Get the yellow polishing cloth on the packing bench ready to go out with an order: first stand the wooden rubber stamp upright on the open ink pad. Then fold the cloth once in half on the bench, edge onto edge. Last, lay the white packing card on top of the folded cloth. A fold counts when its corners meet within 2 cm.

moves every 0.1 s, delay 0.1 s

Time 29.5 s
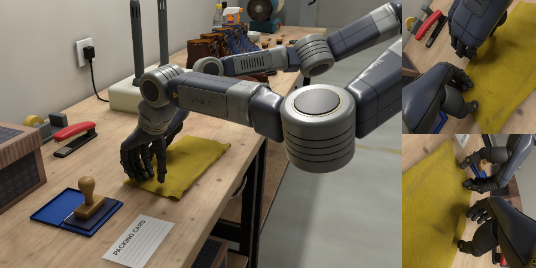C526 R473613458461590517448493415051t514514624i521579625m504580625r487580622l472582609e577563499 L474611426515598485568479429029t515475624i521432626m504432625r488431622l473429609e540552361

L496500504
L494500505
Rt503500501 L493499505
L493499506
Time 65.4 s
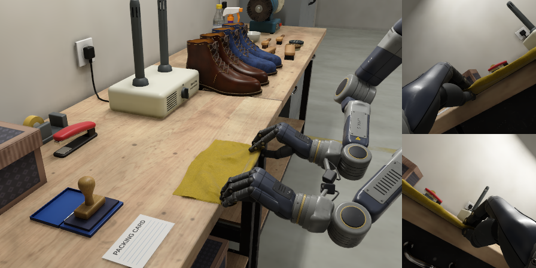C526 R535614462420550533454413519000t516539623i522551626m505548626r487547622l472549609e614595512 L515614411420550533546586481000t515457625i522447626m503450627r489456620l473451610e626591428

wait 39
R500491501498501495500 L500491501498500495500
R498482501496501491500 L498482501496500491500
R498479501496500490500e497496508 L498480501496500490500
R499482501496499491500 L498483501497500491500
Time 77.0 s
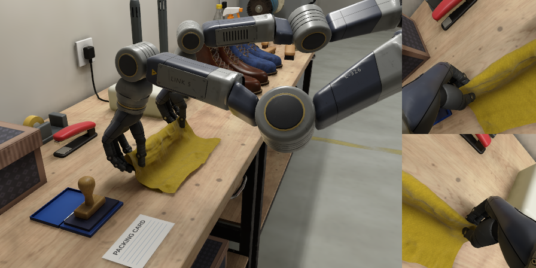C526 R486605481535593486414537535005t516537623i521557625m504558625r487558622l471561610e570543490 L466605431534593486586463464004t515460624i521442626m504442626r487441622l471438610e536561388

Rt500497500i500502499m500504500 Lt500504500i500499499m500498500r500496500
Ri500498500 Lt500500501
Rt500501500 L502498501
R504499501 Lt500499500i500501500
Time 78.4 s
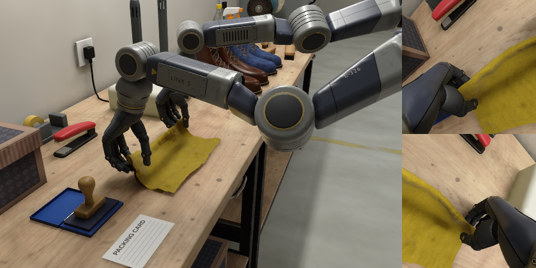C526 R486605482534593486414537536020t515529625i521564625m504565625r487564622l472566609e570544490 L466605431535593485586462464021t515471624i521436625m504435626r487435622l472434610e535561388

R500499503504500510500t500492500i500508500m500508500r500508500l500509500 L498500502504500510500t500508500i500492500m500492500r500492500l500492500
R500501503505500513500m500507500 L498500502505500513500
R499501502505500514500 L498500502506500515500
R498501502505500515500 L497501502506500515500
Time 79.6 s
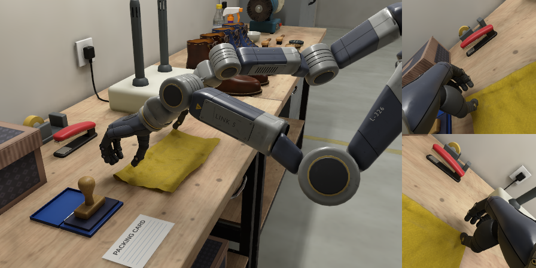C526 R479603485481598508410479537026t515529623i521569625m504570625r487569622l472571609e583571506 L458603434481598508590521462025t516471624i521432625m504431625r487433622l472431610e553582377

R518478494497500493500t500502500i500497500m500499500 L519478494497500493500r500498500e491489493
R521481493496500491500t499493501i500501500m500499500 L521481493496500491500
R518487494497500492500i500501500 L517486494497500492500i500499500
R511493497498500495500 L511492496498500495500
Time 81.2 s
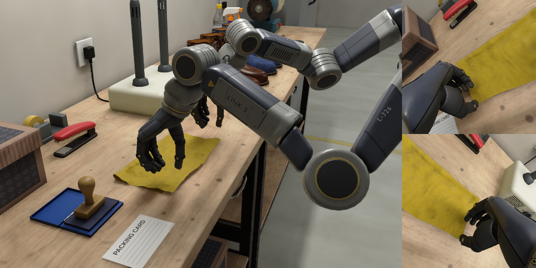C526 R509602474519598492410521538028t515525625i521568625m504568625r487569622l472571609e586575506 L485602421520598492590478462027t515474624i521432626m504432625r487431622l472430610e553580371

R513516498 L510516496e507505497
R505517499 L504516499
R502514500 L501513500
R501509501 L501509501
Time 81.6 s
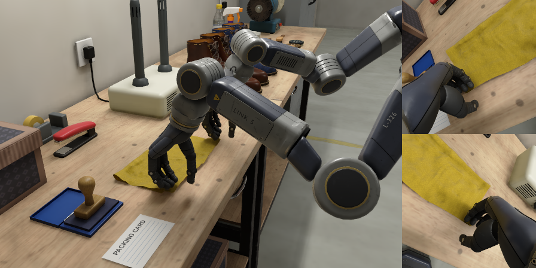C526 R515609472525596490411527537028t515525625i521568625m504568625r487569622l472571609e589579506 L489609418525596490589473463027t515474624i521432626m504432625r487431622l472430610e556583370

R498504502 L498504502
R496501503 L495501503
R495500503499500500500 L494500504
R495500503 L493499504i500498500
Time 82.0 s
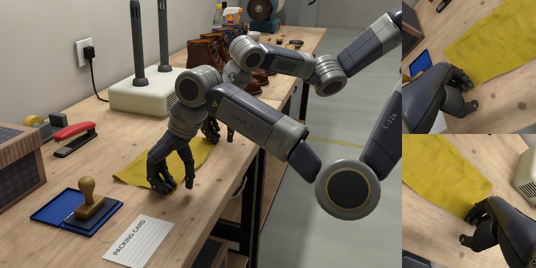C526 R514612473525596490411527537027t515525625i521567625m504568625r487569622l472571609e589579506 L488612419525596490589473463026t515474624i521434625m504432625r487431622l472430610e556583371

R495500503 L493499504i500497500
R496500503i500502501 L495500503
L498499502i500497501
Ri500503501 L500499501
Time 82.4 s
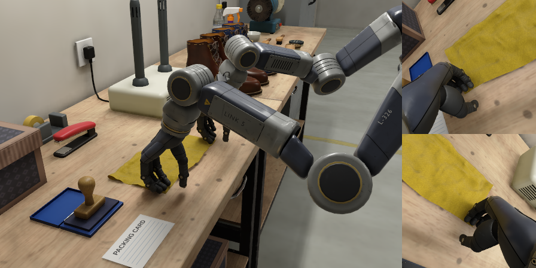C526 R511612474525596489411528537027t515525625i521567625m504568625r487569622l472571609e588578506 L485612420525596490589473463027t515474624i521433625m504432625r487431622l472430610e554581372

R501500501
hold
R501499500i500504500 L501499500
R502493500501500502500 L502493500500500502500
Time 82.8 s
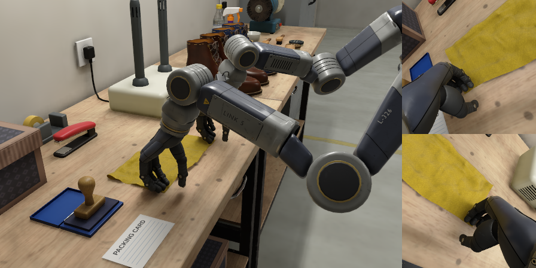C526 R511612474525596489411528537028t515525625i521568626m504568625r487569622l472571609e588577506 L485611420525596490589473463027t515474624i521432625m504432625r487431622l472430610e554581372

R503486500502500504500 L503486500501500503500i500498500
R506481499502500505500i500499500 L505481499502500505500i500501500
R508478498502500505500i500498500 L508478497502500506500
R512476496502500506500 L512475496503500506500
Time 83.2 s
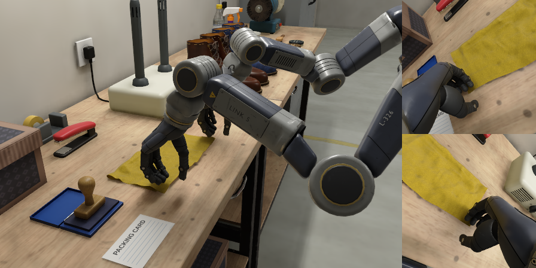C526 R512604474519598492410520538029t515525625i521569626m504568625r487569622l472571609e589578507 L486604420518598492591480463028t515474624i521431626m504432625r487431622l472430610e555582370

R514475495503500507500i500499500 L514474496503500507500
R512479496503500506500 L512479496502500506500e506501492
R508485498501500504500 L509485497501500504500
R504492499 L505492499
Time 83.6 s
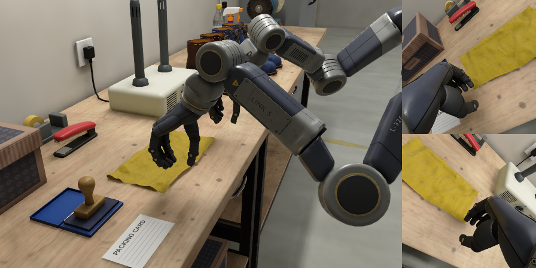C526 R516596472510599496408511538028t515525625i521569626m504568625r487569622l472571609e590579507 L490596418510599495592489462028t515474624i521432626m504432625r487431622l472430610e558583368

R502498500
hold
hold
hold
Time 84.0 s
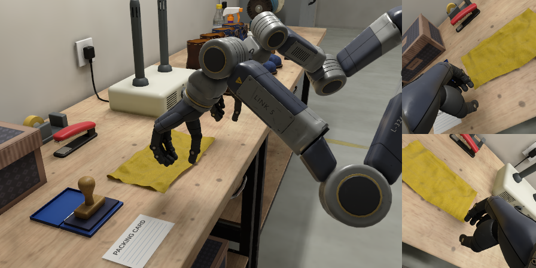C526 R517595472510599496408511538028t515525625i521569626m504568625r487569622l472571609e590579507 L490595418510599496592489462028t515474624i521432626m504432625r487431622l472430610e559583367

hold
R502499501
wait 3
R501504501501500501500t500492500i500508500m500508501r500508500l501508500 L501504501t500508500i500492500m500492500r500492500l500492500
R501509501t500486500i500514500m500514501r500512500l501513500 L501509500501500501500t500515500i500486500m500486500r500488500l501488500
R501513501m500513500r500512500e505504503 L502513500r500488500
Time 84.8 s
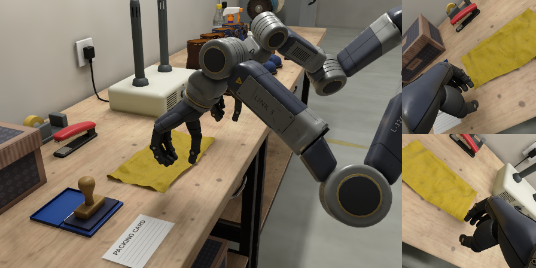C526 R517596472509600496408510538036t515522625i521572626m504572625r487573622l472575609e591580507 L490596418509599496592490462035t515478624i521428626m504428625r487427622l472426610e560584367

R501514501500500501500r500508500l500507500e505504504 L502514500r500492500l500492499
R500514501 L501514500500500501500
R500514501500500501500 L501514500
R501513501 L501514500
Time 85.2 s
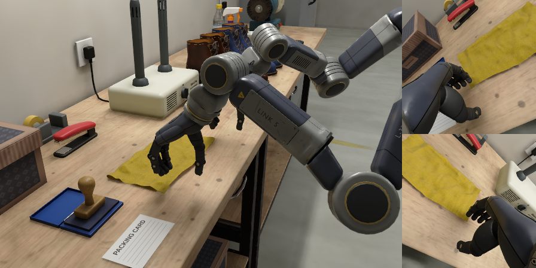C526 R517602472509600497408509538056t515512625i521582626m504582625r487583622l473585609e593581508 L490602418508600497592491462056t514489624i521418626m504418625r487417622l472416609e563587368

R501512500 L501513500
R501512500 L502512501
R502512501 L502511501
R502509501 L501509500
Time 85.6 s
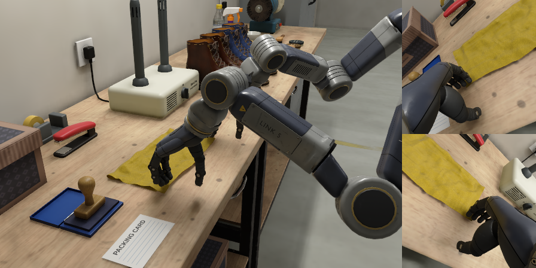C526 R516608472508600497408509538056t515511625i521582626m504582625r487583622l473585609e595584508 L490608418508600497592491462056t515489624i521418626m504418625r487417622l472415609e567590369

R501506501 L501506500
R501505500 L501504500
R501504500 L501504501
R499502501 L499502502
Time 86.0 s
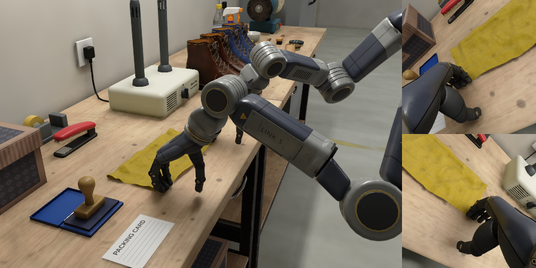C526 R516612472508600497408509538056t515511625i521582626m504582625r487583622l473585609e597585508 L490612417508600496592491462056t515489624i521418626m504418625r487417622l472415609e568591369

R497500502 L497500503
R496500503 L496500503
R496500503 L495500503
R497499502 L495500503
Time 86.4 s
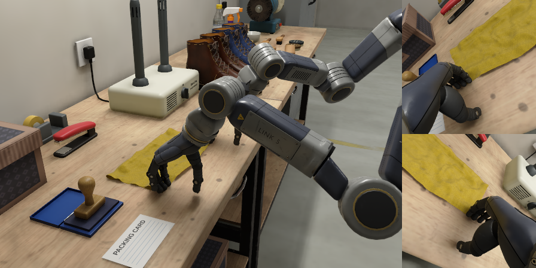C526 R515612473508600497408509538056t515511625i521582625m504582625r487583622l473585609e596584508 L488612418508600497592491462056t515489624i521419626m504418625r487417622l472415609e566590370

R497499502 L496500502i500498499
L498500501
L500499501
R501493500 L501493501i500498500m500499500
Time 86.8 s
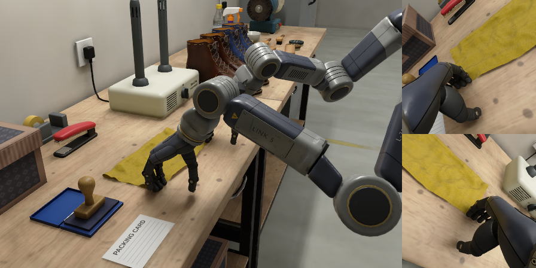C526 R513612473508600497408509538056t515511625i521582626m504582625r487583622l473585609e595584508 L486612419508600497592491462056t514489624i521418625m504419625r487417622l472415609e565589370

R502486500t500506500i500496500m500496500r500496500l500496500 L502486500t501495500i500504500m500504500r500504500l500506500
R504481500t500507500i500495500m500495500r500495500 L504481499i500506501r500505500l500507500
R507478499500500499500t500507500i500495500r500495500l500496500 L507478498t500495500m500505500r500505500l500506500e492492495
R510475497i500495500m500495500r500495500l500496500 L510475497500500499500t500496500i500505500m500505500r500505500l500503500e491491494
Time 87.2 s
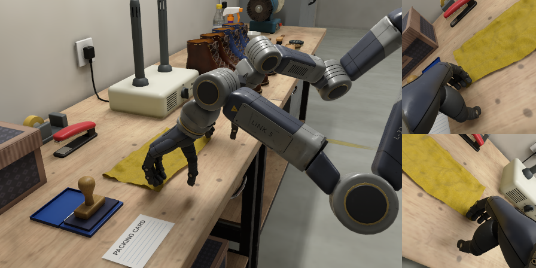C526 R514606473508600497408509538047t515517625i521578626m504579625r487579622l473581609e593582508 L487606419508600497592491462049t515485624i521421625m504422625r487421622l472421609e563587369

R511475496t500503499i500498500m500499500l500496500 L511474496t500496500e491491495
R510479497t501512498i500493499m500497500 L510479497t500492499i500505499m500502500
R508485498500500499500t500502500i500498500m500499500 L508485498499500499500t500498500i500501500
Rt501508499i500494499m500497500 L504492499t500493499i500504500m500502500
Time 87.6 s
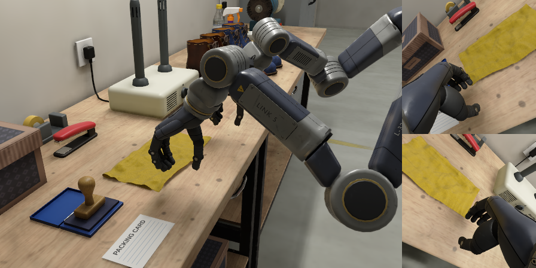C526 R518596472509600497408510538035t515524624i521573625m504576625r487575622l472577609e591580508 L491596417509600496592490462038t515479624i521426625m504426625r487425622l472423609e560584367

R502498500t500494501i500502500m500499500 L502497501500500500500t500502500i500499500m500500501
Li500499500
Lm500499500
R501499499499499501500t500503500i500497500m500496500r500495500l500497500 L501499499t500497500i500503500m500505499r500505500l501505500
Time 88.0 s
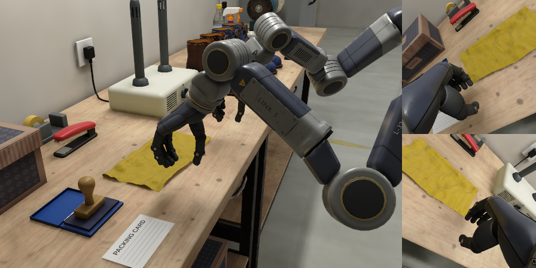C526 R519595471510599497408510538038t515521624i521573625m504574625r487575622l472577609e591579508 L492595417510599496592490462039t515479624i521426625m504426626r487425622l472423609e560584367

R501499492499497503500r500494500l500496500 L497499495500499500500m500506499l501506500
R501500483499495505500m500495500l500496500 L493499490500497500500m500505500r500505500
R501500471498493509500i500500501m499500500l500496500 L488499484500496500500t500500501m500499500r500503500l500503500
R502499463498491512500t500511497i500496499m500498499e505506495 L483500479500494499500t500493499i500503500m500501500
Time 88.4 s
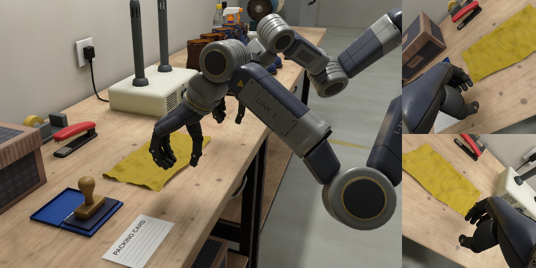C526 R518595466504600495406505533030t516525624i521570625m504569625r487570622l472573609e592581506 L489595414510599496593489464031t515476624i521429625m504431625r487430622l473428609e560583366

R502500460498489513500t500502500i500499500m500499500 L480501474500493499500t500499500i500502500
R501500459497488513500t500509498i500495499m500497500 L478503470499493500500t500493499i500503500m500503500
R501501459497489513500t500498501i500500501m500501501 L476506469499492500500t501485496i500507498m500505498
R501500459497489513500t500495501m500500501 L476508470500491500500t500499500i500501500m500501500
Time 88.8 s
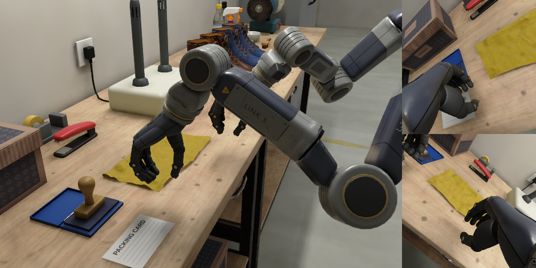C526 R517595447486599491402487517021t516532623i521567625m504568625r487569622l472571609e594584503 L479597401512599497596488475025t515472624i521432625m504432625r487431622l473429609e557580364

R502500459497489513500 L477511471500492500500t500506502i500498501m500498501e495492494
R501501460498489513500 L479512472499492500500t499510502
R501501461498489513500e501502494 L482512476499493500500
R501500463497490512500e500501495 L485510481500495500500t500502500
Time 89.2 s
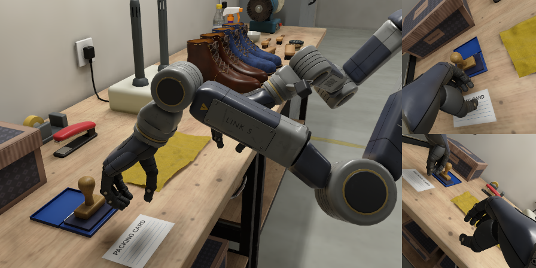C526 R516596431471595485404471503027t515526624i521568626m504568626r487569622l472571609e596586500 L470601390513599498598487486026t515473624i521432625m504432625r487431622l473429609e556578362

R501500472497492509500 L490508486500496500500
R502500481498494506500 L494505491499497500500
R501500492 L497501496
R502499498500499501500
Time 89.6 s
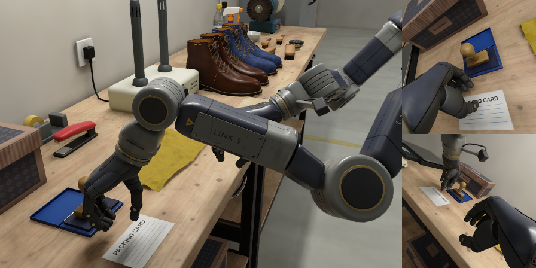C526 R516596417460589478410457492028t515525624i521568626m504568626r487569622l472571609e596586497 L464606383514599499599486492028t515475624i521432625m504431626r487431622l473429609e554576362

hold
R501499501
L503499501
L506496507501502501500
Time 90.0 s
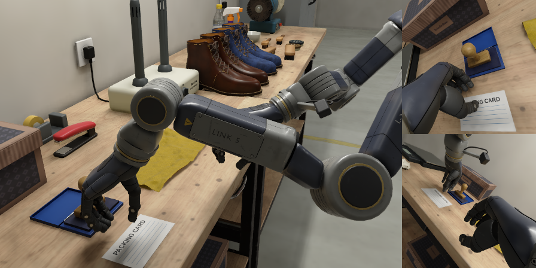C526 R516596417460589478410457491028t515525624i521568626m504568626r487569622l472571609e596586497 L464605383514599499599486492029t515475624i521432625m504431626r487431622l473429609e554576362

L509492516501506502500
L514488527501509503500
L517487536501512504500t500504500i500496500m500496500r500496500l500496500
L514492544501514505500t500512500i500488500m500488500r500488500l500487500
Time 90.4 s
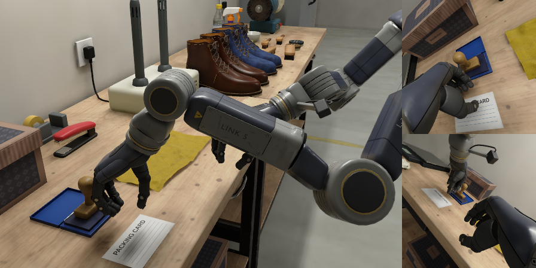C526 R516596417460589478410457491028t515525624i521568626m504568626r487569622l472571609e596586497 L469601394509600499597491479030t515475624i521431626m504431626r487431622l473429609e556579363

L508498548501515505500t500514500i500486500m500486500r500488500l500485500e499504509
L504503547502515505500t500511500r500489500e496502509
L502505543502513504500l500496500
L501507534501509503500
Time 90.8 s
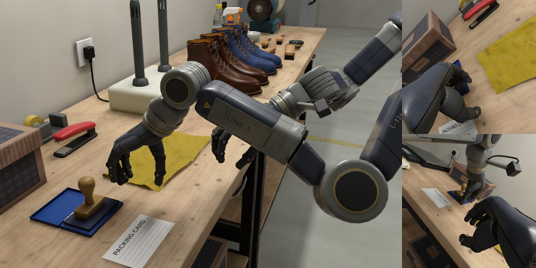C526 R516596417460589478410457491028t515525624i521568626m504568626r487569622l472571609e596586497 L471602412502600499592498460056t515488624i521418626m504417626r487418622l473414609e556581366

L500509524501505502500
L500513516500502501500
L500516510
L500516505
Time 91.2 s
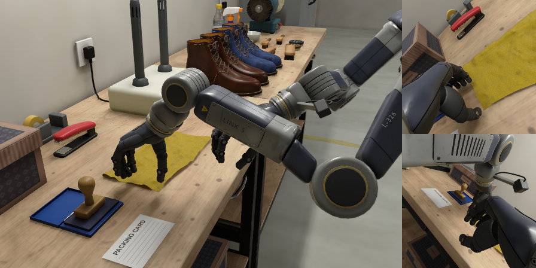C526 R516596417460589478410457491028t515525624i521568626m504568626r487569622l472571609e596586497 L470607422500600499589500454058t515489624i521417626m504417626r487416622l472414609e555582370

L501514503
L501510502
L501506501t500495500i500504500m500505500r500504500l500504500
L500503501t500493500i500502500m500502500r500506500l500506500
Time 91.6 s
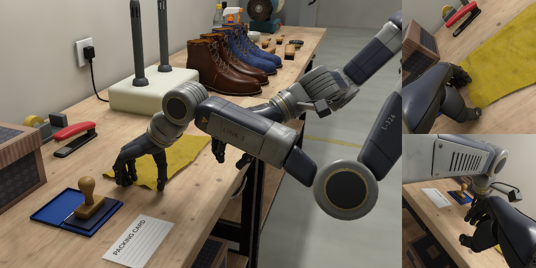C526 R516596417460589478410457491028t515525624i521568626m504568626r487569622l472571609e596586497 L470613423500600500589500454057t515489624i521417625m504417625r487416622l472414609e557584372

L499503501t501483498i500508499m500504499r500506500l500506500
L499503501t500497500i500502500m500501500r500504500l500504500
L499502501500500499500t501490498i500507499m500505499r500505500l500505500
Lt501487497i500510499m500507499r500506500l500505500
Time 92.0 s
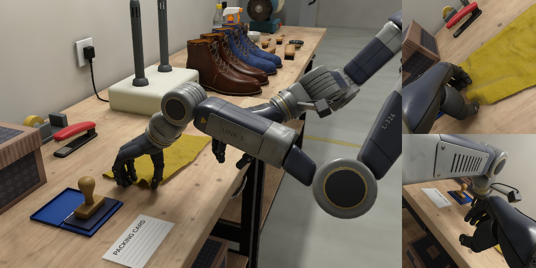C526 R516596417460589478410457491028t515525624i521568626m504568626r487569622l472571609e596586497 L469613423499600500589501454042t515479624i521423625m504422625r487423622l472422609e556584373

L501501500t500491499i500507500m500505500l500504500
L502494500t500498500m500503500r500504500l500504500
L502485500m500502501r500505500l500505500
L502476497t500503501i500501500r500505500l500505500
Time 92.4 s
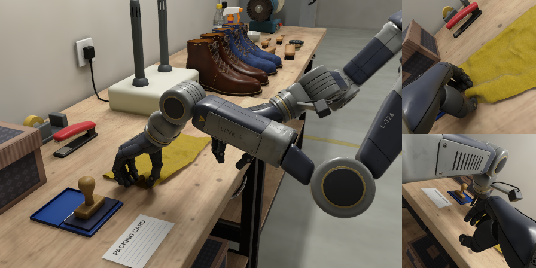C526 R516596417460589478410457491028t515525624i521568626m504568626r487569622l472571609e596586497 L469611423500600500589500454027t516470623i521429625m504427624r487429622l472427609e556583372

L503473493t500500501i500502500m500503500
L504479482500497499500t501489498i500508499m500505499r500502500l500502500e497492490
L504487472499493498500t499503501i500501500m500503500r500498500l500499500
L503494480499495498500t500498500i500502500r500502500l500502500
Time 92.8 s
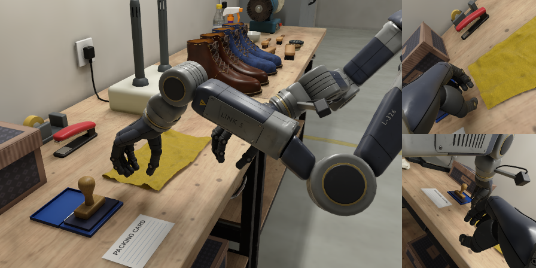C526 R516596417460589478410457491028t515525624i521568626m504568626r487569622l472571609e596586497 L470602416501600499591499459018t516466622i521435624m504432624r487433622l472431609e554580368

L502498494500498499500t499508502i500497501r500498500l500498500
hold
L501499501
hold
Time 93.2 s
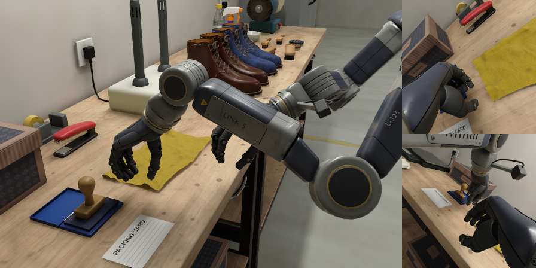C526 R516596417460589478410457491028t515525624i521568626m504568626r487569622l472571609e596586497 L470601414502600500592498460027t515473624i521432625m504432625r487431622l472429609e554580368

L502499498500499500500t500501500
L502499491500497499500
L502498483499495498500
L502497474499493498500
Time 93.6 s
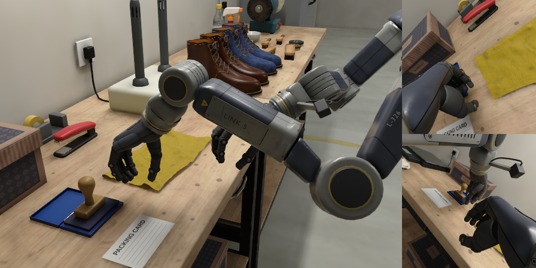C526 R516596417460589478410457491028t515525624i521568626m504568626r487569622l472571609e596586497 L470601410504600499593496464028t515474624i521432625m504432625r487431622l472429609e555580367

L501498466499490497500
L498502460499488496500
L493505459499488496500
L489507464498489496500
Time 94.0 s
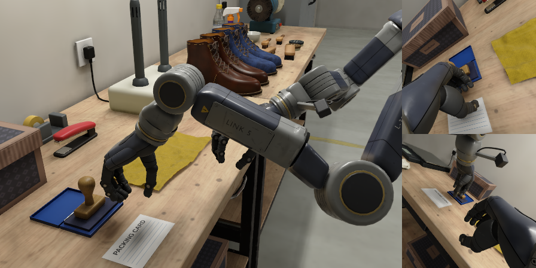C526 R516596417460589478410457491028t515525624i521568626m504568626r487569622l472571609e596586497 L468602393510600499598490481028t515474624i521432625m504432625r487431622l472429609e556579363

L489507472498490497500e493490495
L491506481499493498500
L495504488500496499500
L499500495
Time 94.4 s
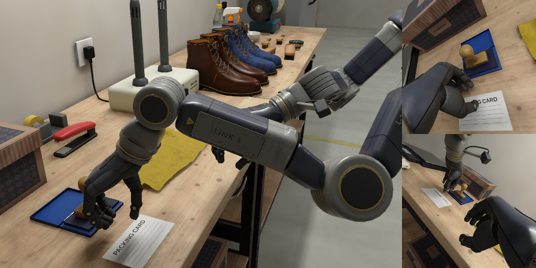C526 R515596417460589478410457491028t515525624i521568626m504568626r487569622l472571609e596586497 L464605383514599499599486492028t515474624i521432625m504432625r487431622l472429609e554576362

L501499499499499500500
hold
L501499501
L502498503500501501500t500506500i500494500m500494500r500494500l500494500
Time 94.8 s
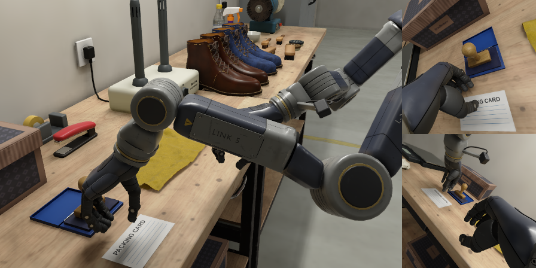C526 R516596417460589478410457491028t515525624i521568626m504568626r487569622l472571609e596586497 L464605383514599499599486493028t515474624i521432625m504432625r487431622l472429609e554576362

L506495510500503501500t500513500i500488500m500488500r500489500l501490500
L511492518501505502500r500489500
L515488529501507503500l500493500
L518487537501508503500
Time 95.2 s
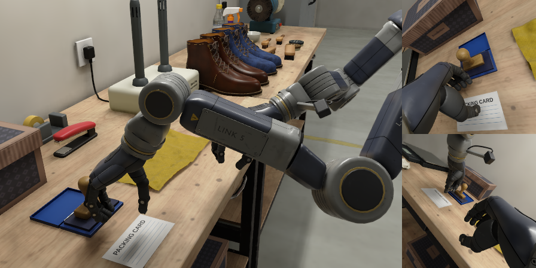C526 R516596417460589478410457491028t515525624i521568626m504568626r487569622l472571609e596586497 L467602390511599499598489485051t515486624i521420625m504420625r487420622l473419609e556578363

L516491545501510504500e501506507
L513496550501511504500
L510500551501511504500
L508502549501511504500
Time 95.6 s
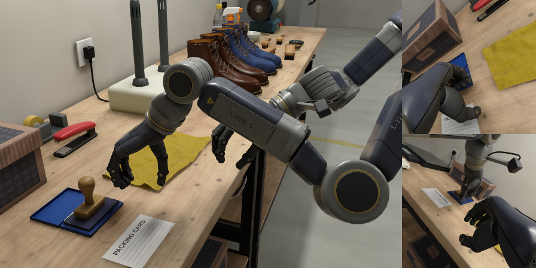C526 R516596417460589478410457491028t515525624i521568626m504568626r487569622l472571609e596586497 L473600411504600499595495470053t515487624i521420625m504420625r487419622l472417609e556581368

L507503545501510503500
L505503539501508503500
L504507529501504502500
L503511519501502501500
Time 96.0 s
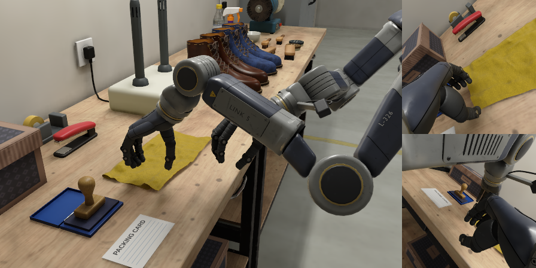C526 R516596417460589478410457491028t515525624i521568626m504568626r487569622l472571609e596586497 L475602427501600500591499459053t515487624i521420625m504420625r487419622l472417609e555582372

L502515512e502502503
L501517507
L501516504
L501513503
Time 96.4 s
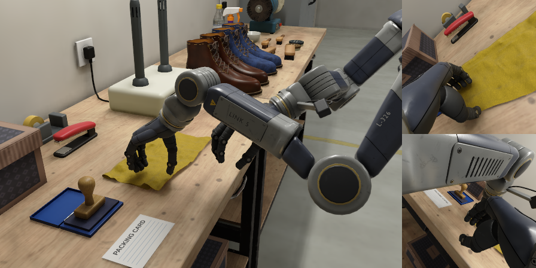C526 R516596417460589478410457491028t515525624i521568626m504568626r487569622l472571609e596586497 L475610432500600500591500458053t515487624i521420625m504420625r487419622l472417609e556584375

L501509502
L501506501t500494500i500505500m500505500r500505500l500504500
L500503501
L500502501i500505500r500505500l500504500
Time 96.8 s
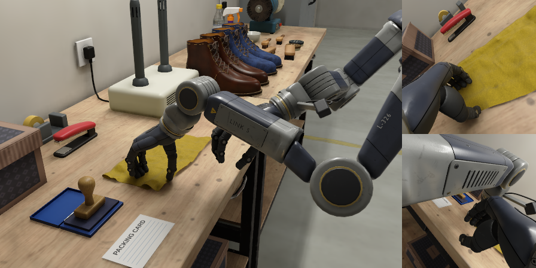C526 R516596417460589478410457491028t515525624i521568626m504568626r487569622l472571609e596586497 L474613433500600500591501458046t515484624i521422625m504423625r487423622l472420609e557585375

L499502501t500497500i500502500m501500500r500505500l500506500
L499502501t501483497i500509499m500504499r500505500l500506500
Lt502471492i500515497m500507498
L500501501t502472492i500515497m500508499r500503500l500503500
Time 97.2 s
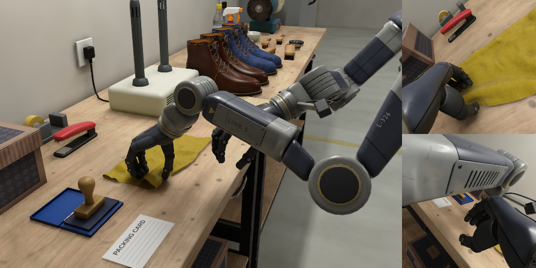C526 R516596417460589478410457491028t515525624i521568626m504568626r487569622l472571609e596586497 L473613433500600501591501458024t516468622i521431624m504428624r487428622l472426609e556585376

Lt501487496m500507499r500505500l500505500
L501498500t500501501i500502500m500503500
L501494500t499512504i500495501m500498501r500500499l501500500
L500488501t499522506i500488503m500492502r500493500l500493500
